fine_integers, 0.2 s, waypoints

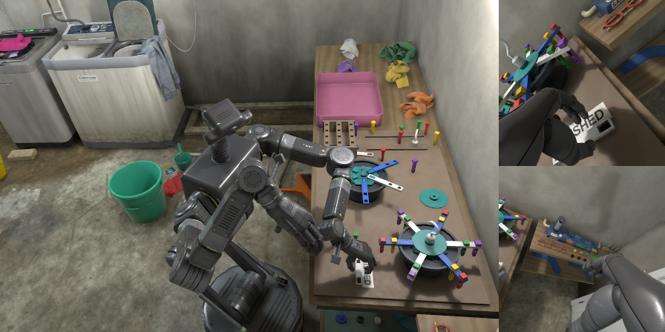R 433 -261 500, 0 0 -100, 100 0 0, 96, tips 15 -12 123, 21 106 124, 4 106 125, -13 107 122, -28 104 102. L 526 10 56, 0 0 -100, -93 -36 0, 33, tips 15 -23 124, 24 -71 125, 6 -71 125, -10 -40 66, -21 -39 60. Base. Camera 749 -856 1352, -44 61 -66, 86 50 -12
43274,-26140,50011,-22188,-22184,-14,9600,1496,-1203,12307,2111,10564,12424,395,10632,12533,-1254,10667,12163,-2814,10435,10223,52641,999,5587,-25905,17738,49,3317,1492,-2285,12430,2357,-7104,12505,596,-7100,12544,-982,-4042,6643,-2105,-3888,5963,0,0,0

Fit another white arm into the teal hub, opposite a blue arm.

43271,-26110,50018,-22189,-22184,-4,9600,1492,-1200,12307,2112,10562,12425,393,10631,12533,-1256,10665,12164,-2816,10434,10224,52611,1058,5581,-25895,17750,57,3320,1488,-2233,12484,2359,-7100,12507,594,-7106,12541,-985,-4049,6645,-2079,-3881,5964,-1,3,-2
